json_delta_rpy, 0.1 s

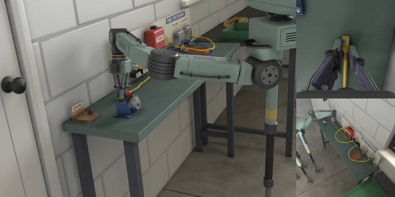R 701 -333 821, 11 13 -99, 77 -64 0, 12. Base. Camera 865 1191 1361, -17 -92 -35, -97 22 -9

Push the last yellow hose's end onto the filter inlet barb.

{"arm": {"position": {"x": -0.3, "y": -0.3, "z": 9.5}, "grip": 0.00}}
